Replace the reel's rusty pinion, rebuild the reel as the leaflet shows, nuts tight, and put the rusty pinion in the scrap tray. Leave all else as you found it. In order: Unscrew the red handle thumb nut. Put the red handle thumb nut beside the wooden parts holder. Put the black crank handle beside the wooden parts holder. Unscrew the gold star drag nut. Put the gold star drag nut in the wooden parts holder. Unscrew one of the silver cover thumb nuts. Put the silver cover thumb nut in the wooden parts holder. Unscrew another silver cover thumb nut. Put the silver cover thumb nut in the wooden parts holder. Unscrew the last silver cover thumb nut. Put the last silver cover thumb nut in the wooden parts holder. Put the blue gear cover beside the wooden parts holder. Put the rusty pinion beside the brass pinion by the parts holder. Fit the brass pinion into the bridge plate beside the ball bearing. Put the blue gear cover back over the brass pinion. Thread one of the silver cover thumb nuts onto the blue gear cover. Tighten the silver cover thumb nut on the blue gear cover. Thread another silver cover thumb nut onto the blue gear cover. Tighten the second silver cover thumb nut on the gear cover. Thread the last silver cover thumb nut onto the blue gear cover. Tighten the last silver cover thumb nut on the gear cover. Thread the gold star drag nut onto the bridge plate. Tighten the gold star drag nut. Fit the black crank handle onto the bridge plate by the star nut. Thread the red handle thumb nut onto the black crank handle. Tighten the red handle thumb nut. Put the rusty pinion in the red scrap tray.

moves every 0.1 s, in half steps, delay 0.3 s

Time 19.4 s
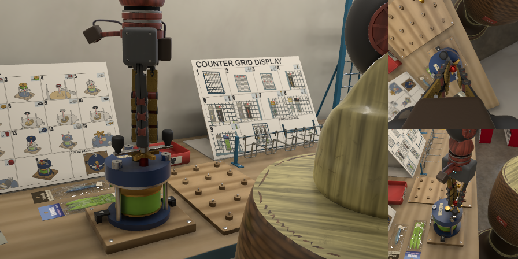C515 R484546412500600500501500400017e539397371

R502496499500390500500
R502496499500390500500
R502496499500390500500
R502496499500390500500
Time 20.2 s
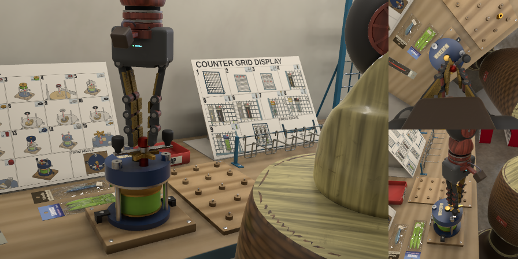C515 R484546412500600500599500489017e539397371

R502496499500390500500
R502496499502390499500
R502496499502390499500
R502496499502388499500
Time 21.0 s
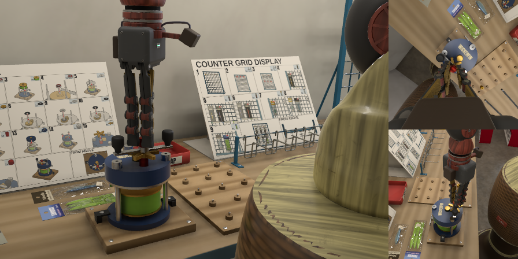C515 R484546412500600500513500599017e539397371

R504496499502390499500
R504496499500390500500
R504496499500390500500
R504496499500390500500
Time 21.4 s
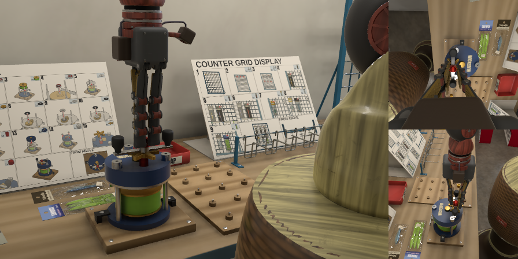C515 R484546412500600500439500579017e539397371

R504496499501390502500
R504496499501390502510
R504496499502390499507
R504496499502396499500
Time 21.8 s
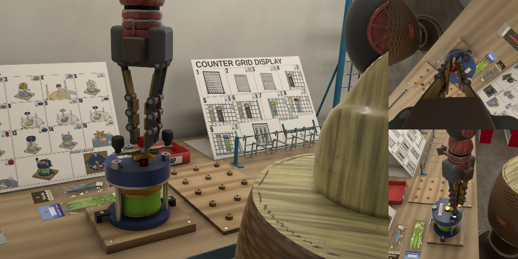C515 R484546412500600500401500514017e539397371

R502496499500432500500
Re491494505
hold
hold
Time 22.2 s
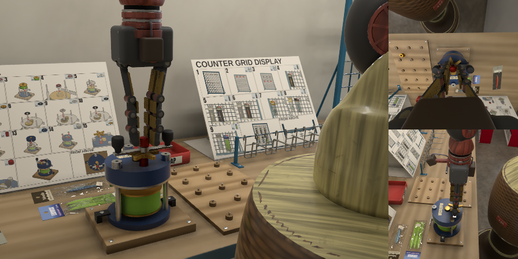C515 R484546412500600500419500442020e539397371

hold
R504498499
hold
hold
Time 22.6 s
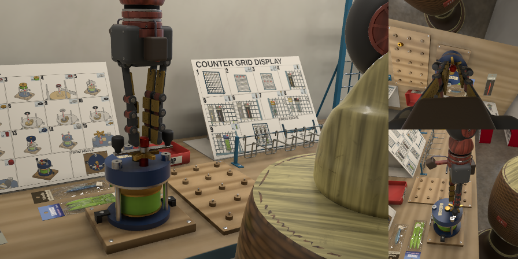C515 R484546412500600500426500433024e539397371

hold
R502498499500546500500
R502498499500592500500
R502498499500616500500
R503496501500618500500
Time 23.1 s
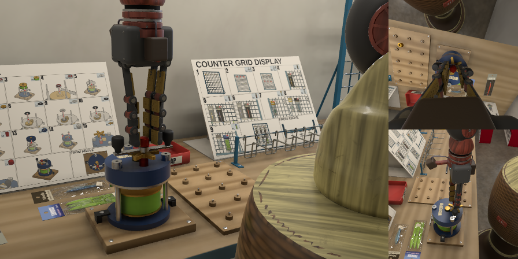C515 R484546412500600500426500433024e539397371

R503496501500618500500
R503496501500618500500
R502498499500618500500
R502498499498618501500
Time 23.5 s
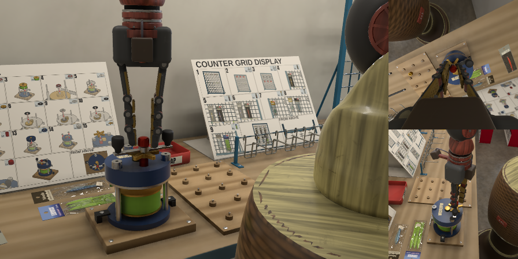C515 R484546412500600500400500498024e539397371

R502498499498618501500
R503498501500618500500
R503496501500618500500
R502496499500618500500
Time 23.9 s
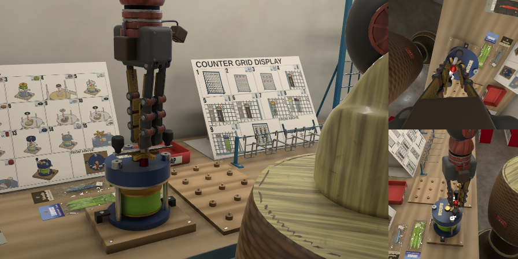C515 R484546412500600500431500573024e539397371

R502496499500620500500
R504498499500618500500
R504498499498618501500
R502498499498618501500
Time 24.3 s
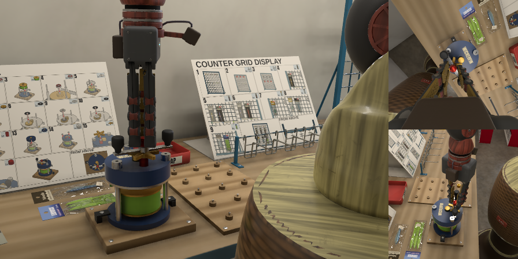C515 R484546412500600500497500600024e539397371

R502498499500618500500
R502498499500618500500
R504496499500618500500
R502496499498618501500
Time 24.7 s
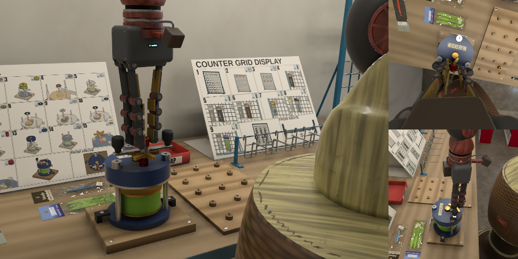C515 R484546412500600500579500561024e539397371

R502496499498618501500
R502498499500620500486
R502498499500618500500
R502498499500610500500
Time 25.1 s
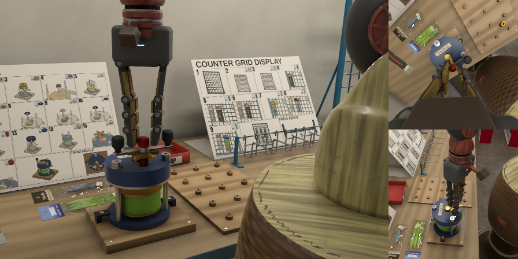C515 R484546412500600500598500483024e539397371

R502496499500572500500
R503496501500530500500
hold
hold
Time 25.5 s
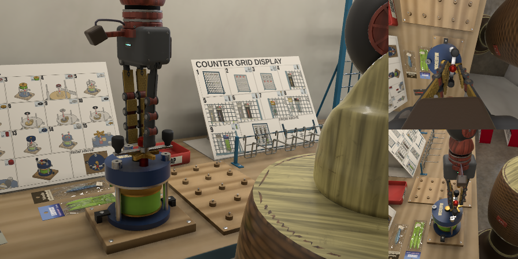C515 R484546412500600500555500416024e539397371

hold
hold
R504498499500454500500
R504498499501408502500
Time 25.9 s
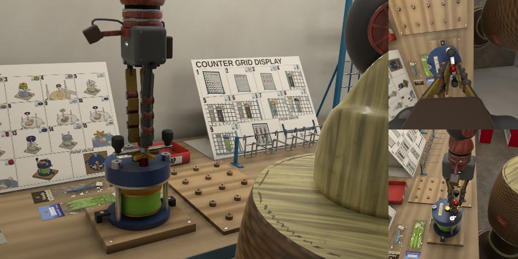C515 R484546412500600500543500410017e539397371

R504498499501384502500
R502498499502382499500
R502498499502382499500
R502498499502382499500
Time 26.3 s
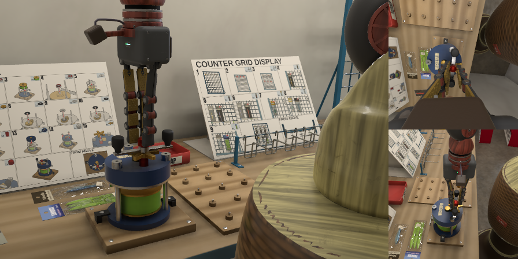C515 R484546412500600500568500427017e539397371

R502498499500382500500
R502498499500382500500
R502498499500382500500
R502498499500382500500
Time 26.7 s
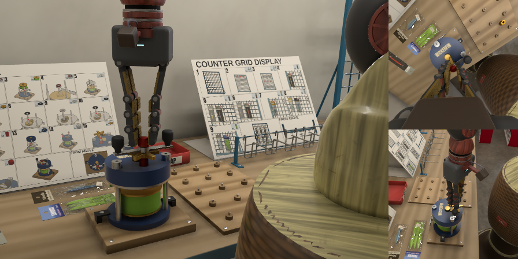C515 R484546412500600500600500501017e539397371

R502498499500382500500
R502498499500382500500
R502498499502382499500
R502498499503382501500
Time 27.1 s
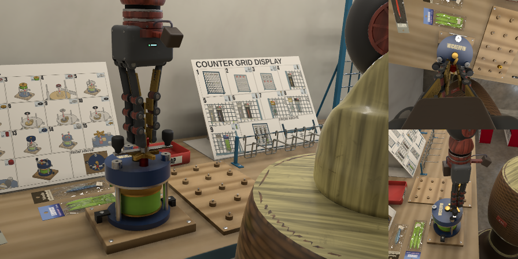C515 R484546412500600500567500574017e539397371

R502498499501382502500
R502498499500382500500
R502498499502382499500
R502498499502382499500
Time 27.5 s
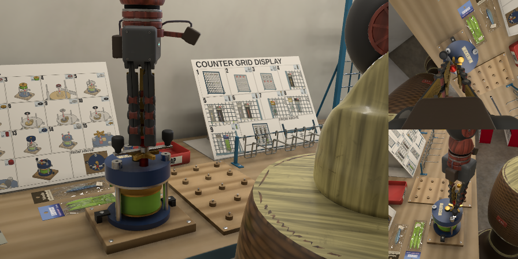C515 R484546412500600500500500600017e539397371

R502498499502382499500
R504498499500382500500
R504498499500382500500
R504498499501382502510
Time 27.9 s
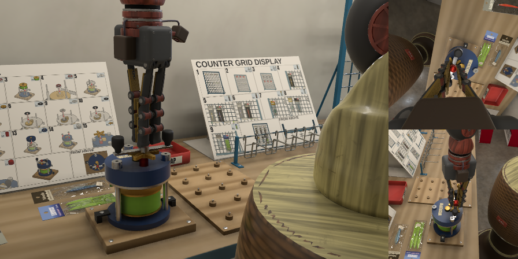C515 R484545412500600500420500560017e539397371

R504498499503382501507
R504498499502388499500
R504498499500426500500
hold
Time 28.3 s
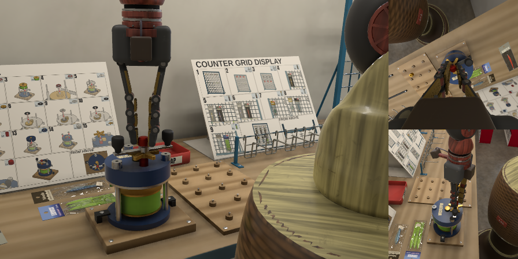C515 R484545412500600500402500481017e539397371

hold
R500496500
hold
hold
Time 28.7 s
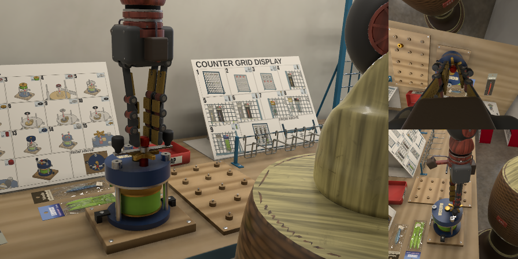C515 R484546412500600500425500434024e539397371

hold
R503498501500546500500
R503498501500592500500
R503496501500616500500
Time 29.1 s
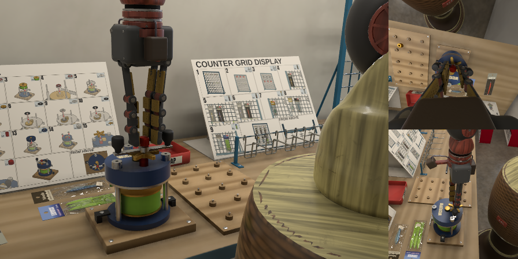C515 R484545412500600500425500434024e539397371

R502496499500616500500
R502496499500618500500
R502498499500618500500
R502498499498618501500
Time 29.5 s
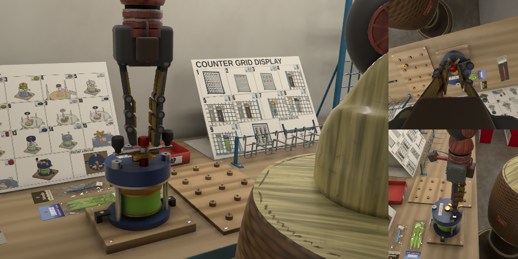C515 R484546412500600500402500479024e539397371

R503498501498618501500
R503498501500618500500
R503496501500616500500
R502496499500616500500
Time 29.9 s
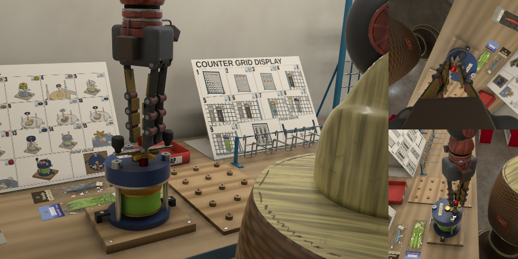C515 R484545412500600500418500558024e539397371

R504496499498618501500
R504498499498618501500
R502498499498618501500
R502498499500618500500
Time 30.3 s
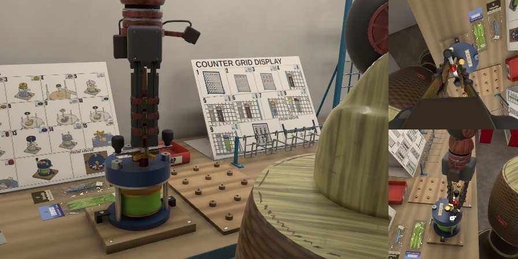C515 R484545412500600500487500599024e539397371

R502498499500618500500
R502498499500618500500
R502496499498618501500
R502496499498616501500
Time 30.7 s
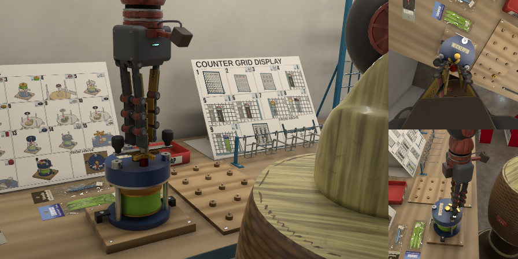C515 R484545412500600500565500576024e539397371

R502496499500616500500
R504498499500618500500
R502498499500618500486
R502498499498618501500
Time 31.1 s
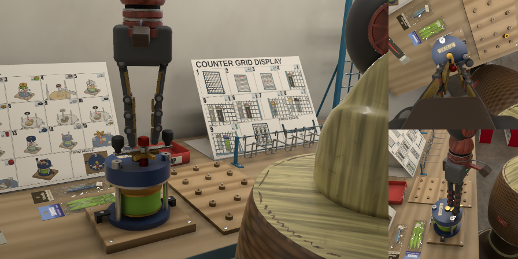C515 R484545412500600500600500504024e539397371

R502496499500610500500
R502496499500572500500
hold
hold
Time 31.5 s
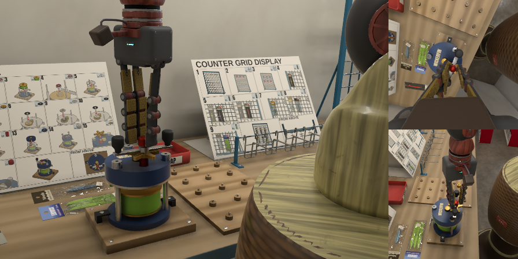C515 R484546412500600500570500429024e539397371

hold
hold
hold
R504498499501454502500
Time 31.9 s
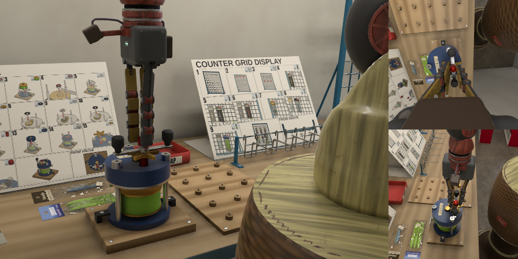C515 R484545412500600500544500410017e539397371

R504498499501410502500
R502496499500386500500
R502496499502382499500
R502496499502380499500
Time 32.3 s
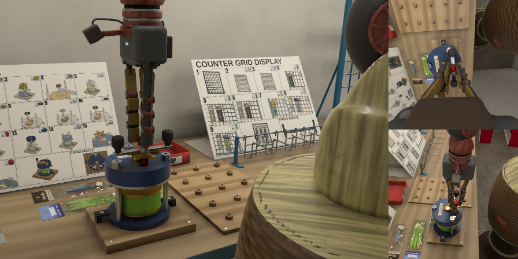C515 R484545412500600500554500416017e540397371

R502496499500382500500
R502496499500384500500
R502496499500382500500
R502496499502382499500
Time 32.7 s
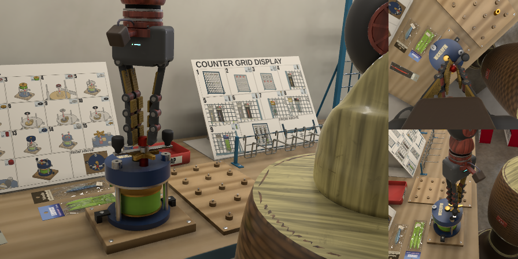C515 R484545412500600500598500482017e540397370

R502496499502382499500
R502496499500382500500
R502496499500382500500
R502496499502382499500
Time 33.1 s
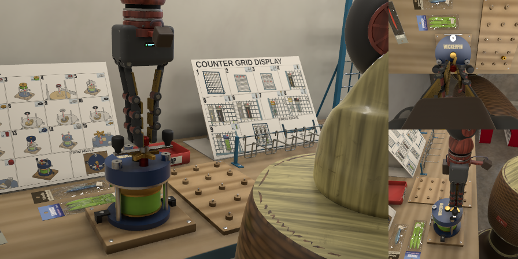C515 R484545412500600500580500560017e540397371

R502494499502382499500
R502494499500384500500
R502494499500384500500
R502494499502382499500
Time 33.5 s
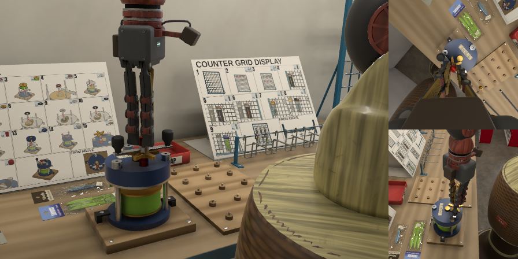C515 R484545412500600500510500600017e540397371

R504494499503382501500
R504494499501382502500
R504494499500382500500
R504494499502382499500
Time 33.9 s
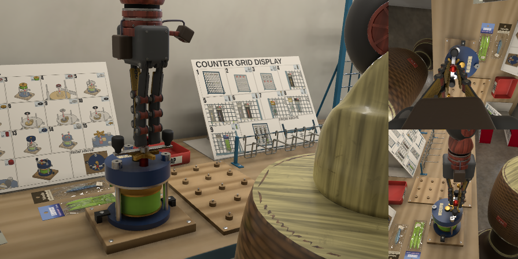C515 R484545412500600500433500575017e539397371

R504494499502382499500
R504494499502382499500
R504494499500390500500
R504494499500428500500
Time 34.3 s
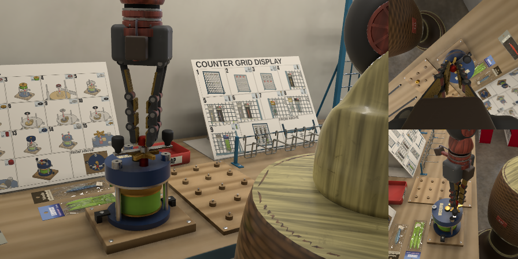C515 R484545412500600500400500501017e540397370

hold
R502498499
R502498499500500500500
hold
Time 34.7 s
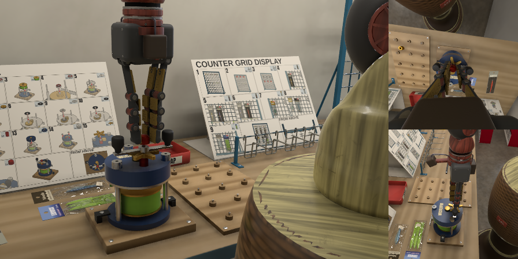C515 R484545412500600500424500435017e540397370

hold
R502480499
R504462499500506500500
R511448502500532500500
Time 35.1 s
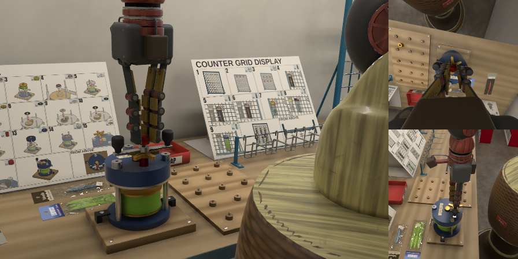C515 R484545412500600500425500434017e540397370

R523450505500564500500
R544462512498590501500
R565478517498604501500
R577494520497608499500
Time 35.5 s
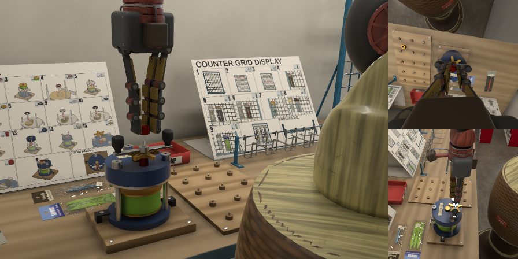C515 R485539412500600500420500440017e544395367

R577504520499610498500
R574522518501610497500
R569536516501610497500
R560550515499610498500
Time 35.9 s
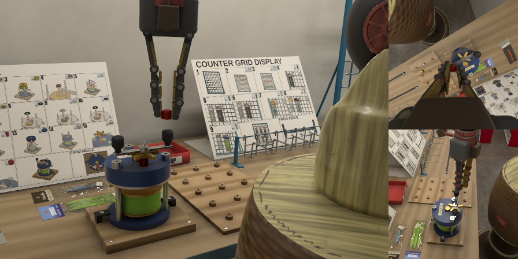C515 R496534415499600499400499505017e553393363

R551558512499610498500
R542566511499610498500
R537568510501610497500
R537570508502610499500
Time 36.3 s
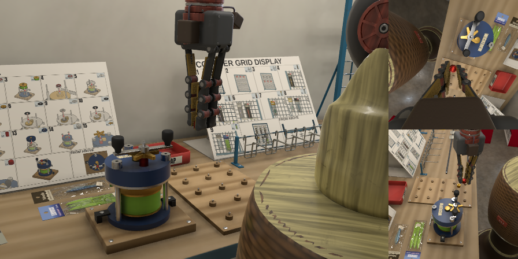C515 R509541418499600500432500574017e554394364

R536570506500610500500
R534570505500610500500
R530570506500608500500
R523564505502606499500
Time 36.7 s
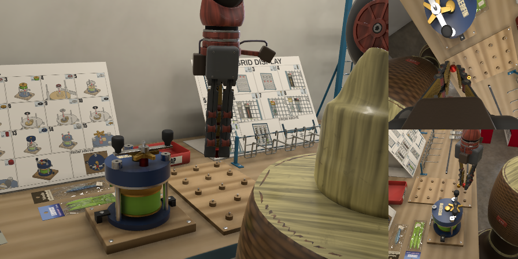C515 R517555420500600500504500600017e549398373

R516556503502596499500
R508538499502560499500
R504520499500524500500
R502506499
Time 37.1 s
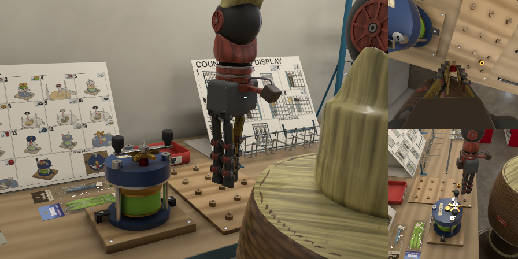C515 R523569422500600499572501569017e544404385

hold
hold
hold
hold
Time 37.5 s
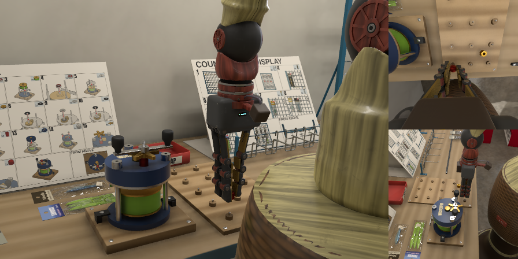C515 R524575422500600499588500547017e541408390

hold
hold
R501496496
hold
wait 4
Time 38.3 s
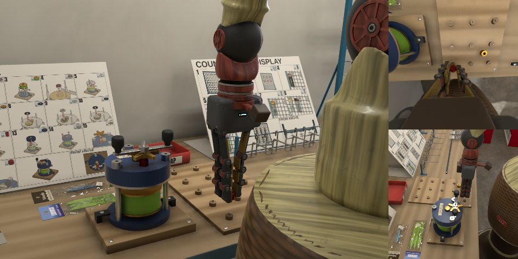C515 R524575422500600500588500547017e541408390

hold
R502512495
R504526492
R504536492
R503532497
R501524497
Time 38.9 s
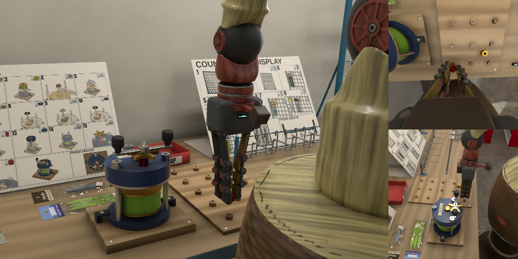C515 R524577421500600499588500547017e541408391

R501514497
R501506497
hold
hold
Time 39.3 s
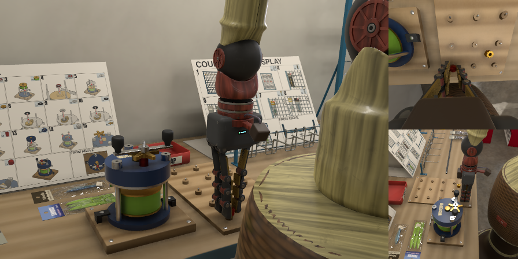C515 R524583421500600499588500548017e538413396

R501500497500500500510
R501500497500500500507
hold
hold
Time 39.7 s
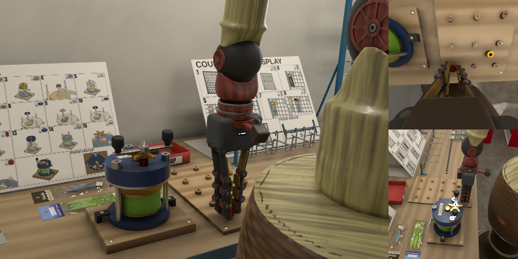C515 R524583421500600500588500548017e538413397

hold
R502496499
hold
hold
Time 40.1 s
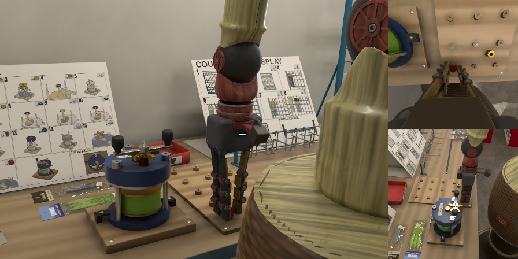C515 R524584421500600499588500548024e537414397

hold
R501480497
R501460497500496500500
R495434498501480502500
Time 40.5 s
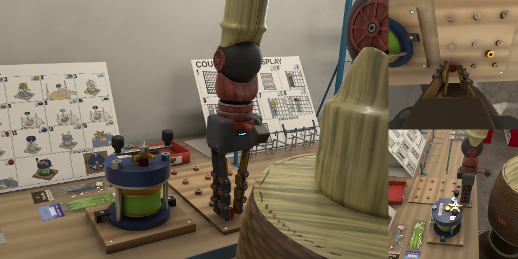C515 R524584421500600500588500548024e538414397

R487418494500460500500
R476404492500446500500
R467398490500440500500
R461396491500436500500
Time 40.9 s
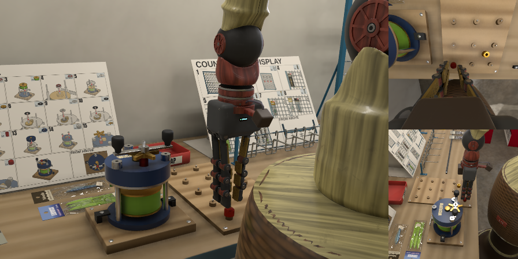C515 R523575421499600500583501555024e541409391

R458396489500436500500
R453398487499436498500
R447404487497436499500
R431418486498436501500
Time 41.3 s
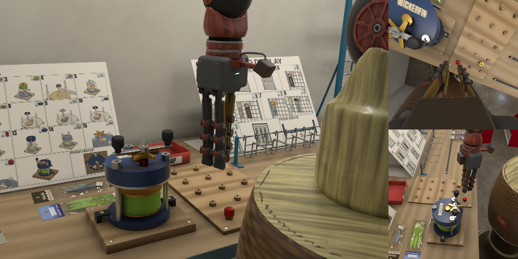C515 R516554419500600501553500585024e548398374

R420438484498436501500
R408466479498436501500
R403490477498434501500
R415512481498434501500
